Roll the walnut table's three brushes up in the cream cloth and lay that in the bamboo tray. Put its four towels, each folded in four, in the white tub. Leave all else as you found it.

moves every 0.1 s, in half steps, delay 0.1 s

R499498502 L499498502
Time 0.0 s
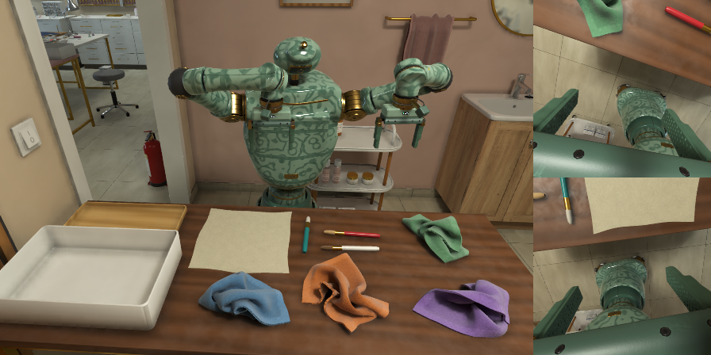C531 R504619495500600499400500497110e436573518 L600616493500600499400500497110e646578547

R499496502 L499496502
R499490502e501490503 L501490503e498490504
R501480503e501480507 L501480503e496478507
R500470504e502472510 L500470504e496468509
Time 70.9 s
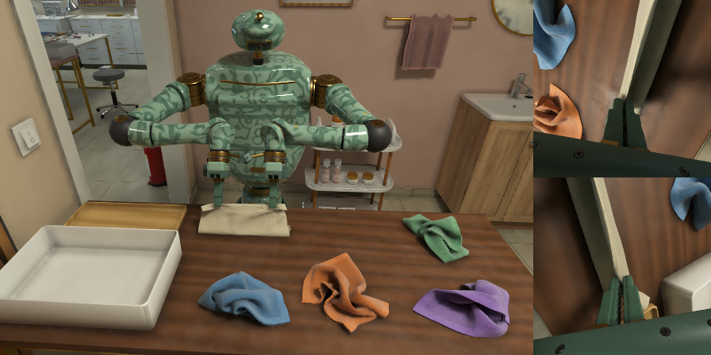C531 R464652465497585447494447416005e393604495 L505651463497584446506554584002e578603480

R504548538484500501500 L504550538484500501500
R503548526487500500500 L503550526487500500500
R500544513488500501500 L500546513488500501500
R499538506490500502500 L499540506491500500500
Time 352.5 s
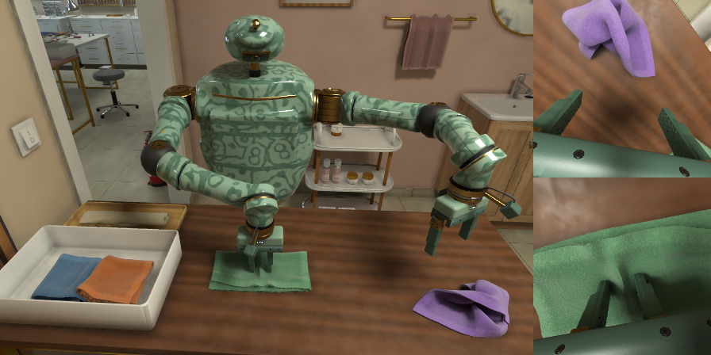C531 R496667414500600500400500501033e432601446 L601630397500600500411500455100e613584468

R499500502500500500493
hold
R500500500500500500497
hold
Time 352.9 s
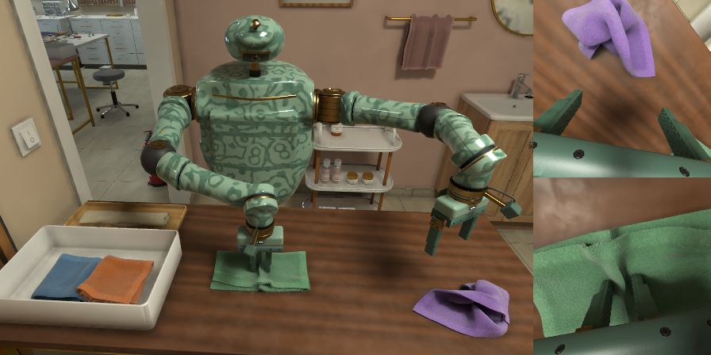C531 R496667414499600500400500501023e432601446 L601630397500600500411500455100e613584468

hold
R499502502500500500493
hold
hold
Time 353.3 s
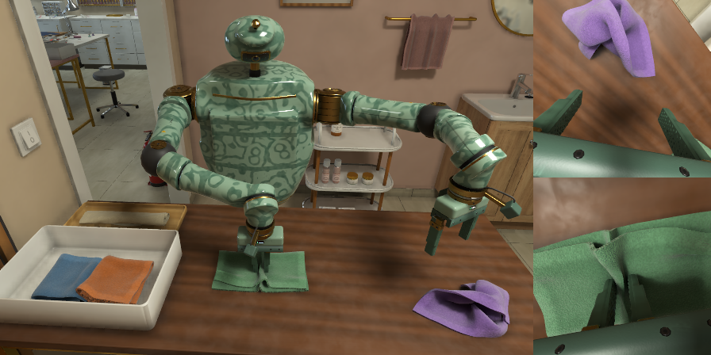C531 R496667414500600500400500501017e432601446 L601630397500600500411500455100e613584468

R500500500500500500493
hold
R498502499500500500497
hold
R500502500500500500496
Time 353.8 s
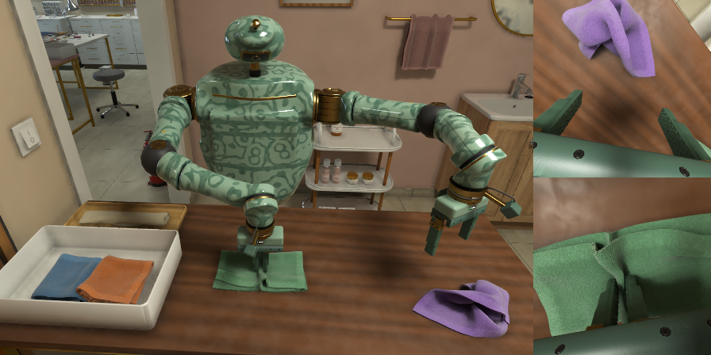C531 R496667414500600500400500501011e432601446 L601630397500600500411500455100e613584468

hold
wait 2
R497502501500500500497
R497502501500500500497
R500502500500500500497
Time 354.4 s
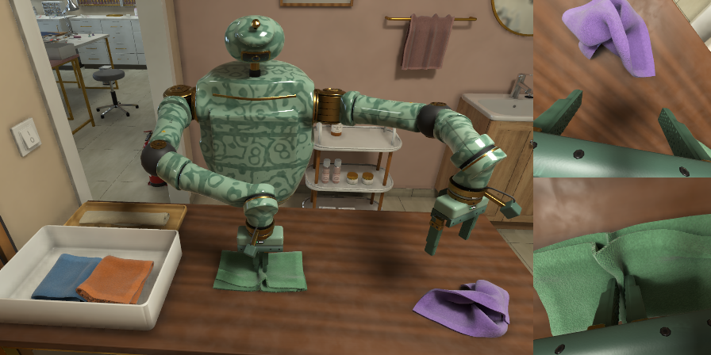C531 R496667414500600500400500501009e432601446 L601630397500600500411500455100e613584468

R500502500500500500497
R500502500500500500497
R500500500500500500497
R500486500500500500497
R500468500498500499497
R500458500498500499497
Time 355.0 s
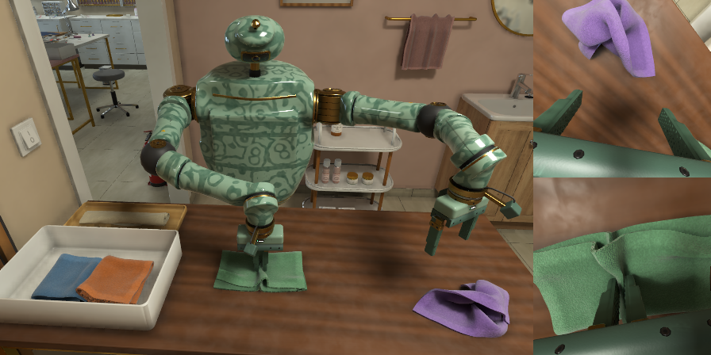C531 R496664414500600500400500501009e432600446 L601630397500600500411500455100e613584468

R499456502500500500497
R499448502
R497442501500500500497
R498436499
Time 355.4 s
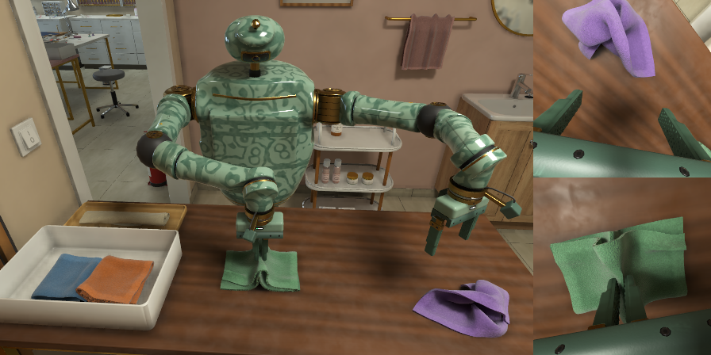C531 R496653414500600499400500501009e430593445 L601630397500600500411500455100e613584468

R498436499
R498436499
R496438500
R479436497502502501500
